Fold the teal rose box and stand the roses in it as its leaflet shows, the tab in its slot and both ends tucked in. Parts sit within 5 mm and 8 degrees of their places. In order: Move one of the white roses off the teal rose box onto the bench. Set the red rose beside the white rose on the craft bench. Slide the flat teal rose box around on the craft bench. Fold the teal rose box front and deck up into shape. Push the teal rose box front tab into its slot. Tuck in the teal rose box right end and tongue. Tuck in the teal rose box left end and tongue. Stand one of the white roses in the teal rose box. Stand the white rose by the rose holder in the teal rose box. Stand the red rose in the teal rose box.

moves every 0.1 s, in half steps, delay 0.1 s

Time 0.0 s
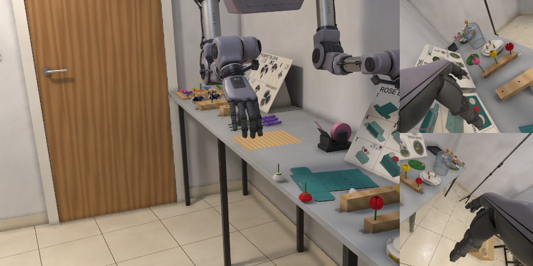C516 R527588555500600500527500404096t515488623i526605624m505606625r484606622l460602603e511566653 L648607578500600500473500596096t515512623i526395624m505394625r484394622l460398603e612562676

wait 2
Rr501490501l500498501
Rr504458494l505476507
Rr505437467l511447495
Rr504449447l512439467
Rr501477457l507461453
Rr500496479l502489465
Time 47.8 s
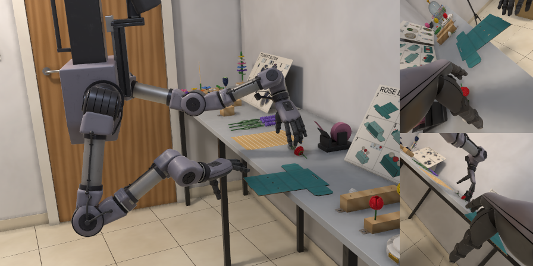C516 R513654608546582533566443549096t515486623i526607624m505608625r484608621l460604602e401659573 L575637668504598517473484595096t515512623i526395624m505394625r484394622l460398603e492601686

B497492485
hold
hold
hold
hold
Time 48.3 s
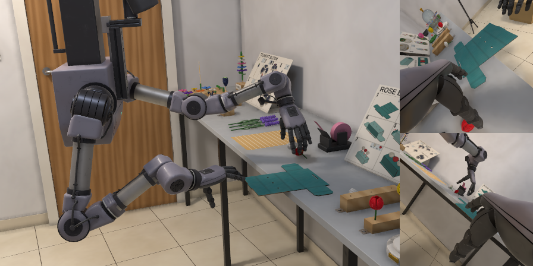C516 R512655605547582533567443547096t515486623i526607624m505608625r484608621l460604602e399659571 L575637664504598518475484595096t515512623i526395624m505394625r484394622l460398603e492602682

hold
hold
hold
hold
hold
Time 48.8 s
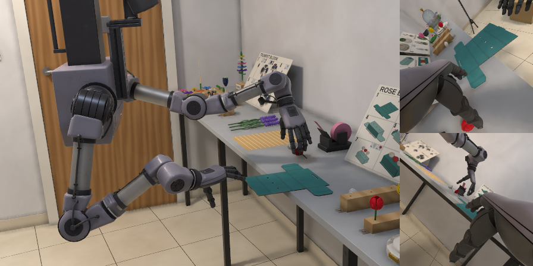C516 R511654605547582532567443547096t515486623i526607624m505608625r484608621l460604602e399659571 L575637663504598518475484596096t515512623i526395624m505394625r484394622l460398603e492602682

hold
Rr501492501l500498501
Rt500501500i500499500m500499500r503463497l504480507
Rr505437471l511448497
Ri500499500r504444453l513438470
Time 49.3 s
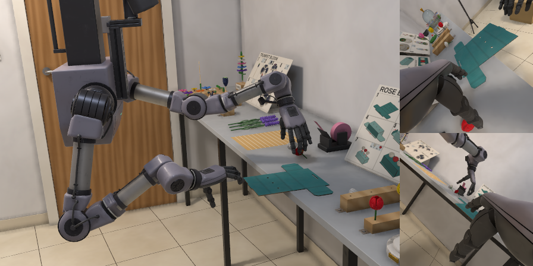C516 R511654605547582532567443547096t515488623i526606624m505607625r488554606l468565607e399659571 L575637663504598518475484596096t515512623i526395624m505394625r484394622l460398603e492602682

Rr502472451l508458455
Rl502486462
Rr500500490l500499484
Rr500500497l500499494
Rl500500497 Lt504500500i500497499m500496500r500501500l500501500
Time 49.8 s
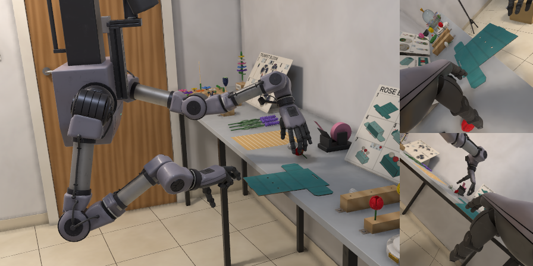C516 R511654605547582532567443547096t515487623i526605624m505607625r489540567l473537561e399659571 L575637663504598518475484596096t515512623i526394624m505394625r484394622l460398603e492602682

Lt516497501i501493497m500486496r501509502l502509504
Lt516497501m500486496r501514503l502511505
Lt516498500i501494497m500486495r501514502l502511504
Lt515499498i501494497m500486494r501514501l503512503
Lt515500497m500486493r501514500l503512503
